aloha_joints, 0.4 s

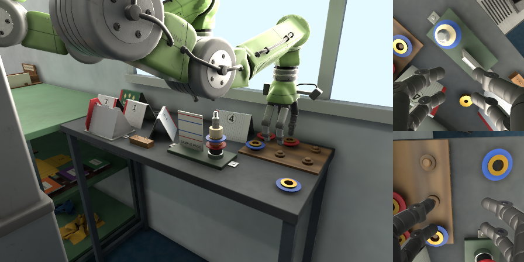R joints 5 -18 68 53 133 129 -55, 486 -232 94, 0 -1 -100, -100 -7 1, 59, tips 19 -37 147, 18 37 147, -18 37 147, -18 -37 147. L joints -30 -18 79 52 61 -148 47, 437 -8 179, 0 -1 -100, -73 68 -1, 34, tips 19 25 147, 18 -25 146, -18 -25 147, -18 25 147. Torso joints 817. Base. Camera -160 -495 384, 70 61 -38, 65 -76 -3
[-0.517, -0.310, 1.381, 0.901, 1.057, -2.581, 0.818, 0.27, 0.019, 0.025, 0.147, 0.018, -0.025, 0.146, -0.018, -0.025, 0.147, -0.018, 0.025, 0.147, 0.080, -0.311, 1.185, 0.920, 2.324, 2.255, -0.960, 0.47, 0.019, -0.037, 0.147, 0.018, 0.037, 0.147, -0.018, 0.037, 0.147, -0.018, -0.037, 0.147, 0.817, 0.000, 0.000, 0.000]

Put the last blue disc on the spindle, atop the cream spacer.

[-0.284, -0.331, 1.334, 0.959, 1.050, -2.576, 0.335, 0.27, 0.019, 0.025, 0.147, 0.018, -0.025, 0.146, -0.018, -0.024, 0.146, -0.018, 0.025, 0.147, -0.098, -0.084, 0.999, 0.830, 2.384, 2.169, -0.726, 0.47, 0.019, -0.038, 0.147, 0.018, 0.038, 0.147, -0.018, 0.038, 0.147, -0.018, -0.038, 0.147, 0.815, 0.000, 0.000, 0.000]
